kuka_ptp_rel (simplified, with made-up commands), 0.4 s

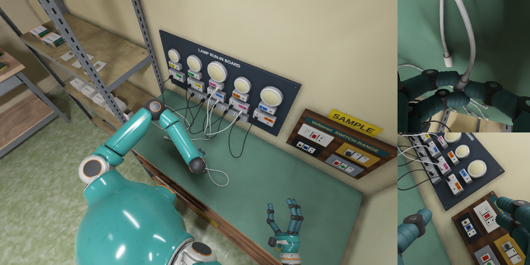R joints 50 130 -87 131 68 66 44, 381 -367 259, 80 60 7, 27 -46 85, 79, tips 0 -48 146, 12 47 147, -12 48 147. L joints 115 30 -103 114 74 -97 94, 426 95 49, 38 48 -79, -91 34 -23, 0, tips 0 9 130, 12 -12 131, -12 0 128. Torso joints 435. Base. Camera 93 -286 1024, 40 39 -83, 61 -79 -7

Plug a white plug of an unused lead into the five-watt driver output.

R: PTP_REL {A1 -0.03, A2 -0.14, A3 -0.02, A4 -0.04, A5 0.01, A6 -0.07, A7 -0.07}
R: GRIP(79.5)
L: PTP_REL {A1 7.76, A2 -3.37, A3 5.74, A4 3.54, A5 0.34, A6 -1.40, A7 -8.53}
L: SET_thumb({thumb_x 0.0, thumb_y -2.7, thumb_z -1.7})
L: SET_index({index_x 0.0, index_y 2.6, index_z -2.3})
L: SET_middle({middle_x 0.0, middle_y 2.4, middle_z -0.8})
